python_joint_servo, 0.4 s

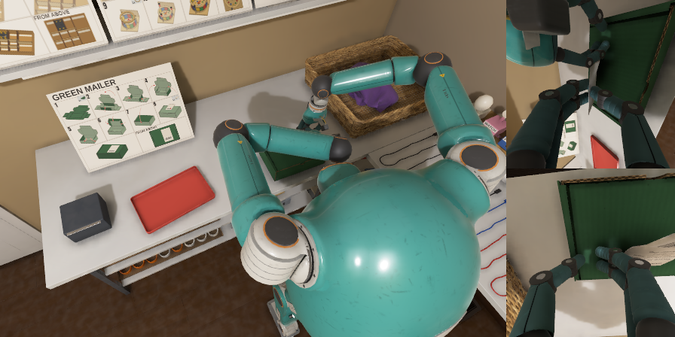R joints 94 50 -95 94 94 -67 -29, 480 -140 81, 0 1 -100, -2 100 1, 15, tips 0 -17 145, 12 15 146, -12 15 146. L joints 91 18 -87 113 33 -103 115, 426 -63 145, 75 2 -66, -66 0 -75, 0, tips 0 6 144, 12 -6 146, -12 -5 146. Torso joints 479. Base. Camera -119 346 936, 52 -22 -83, -37 -93 2
right.servo_j([1.643, 0.866, -1.659, 1.636, 1.633, -1.169, -0.507])
right.gripper.move(0.015)
right.move_thumb(0.000, -0.017, 0.145)
right.move_index(0.012, 0.015, 0.146)
right.move_middle(-0.012, 0.015, 0.146)
left.servo_j([1.581, 0.307, -1.524, 1.978, 0.573, -1.793, 2.003])
left.gripper.move(0.000)
left.move_thumb(0.000, 0.006, 0.144)
left.move_index(0.012, -0.006, 0.146)
left.move_middle(-0.012, -0.005, 0.146)
torso.move(0.479)
base.move(0.000, 0.000, 0.000)

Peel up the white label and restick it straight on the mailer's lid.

right.servo_j([1.646, 0.874, -1.658, 1.641, 1.634, -1.169, -0.508])
right.gripper.move(0.016)
right.move_thumb(0.000, -0.018, 0.146)
right.move_middle(-0.012, 0.015, 0.147)
left.servo_j([1.633, 0.317, -1.529, 1.991, 0.551, -1.820, 2.009])
left.gripper.move(0.001)
left.move_thumb(0.000, -0.011, 0.134)
left.move_index(0.012, 0.008, 0.139)
left.move_middle(-0.012, 0.010, 0.138)
torso.move(0.478)
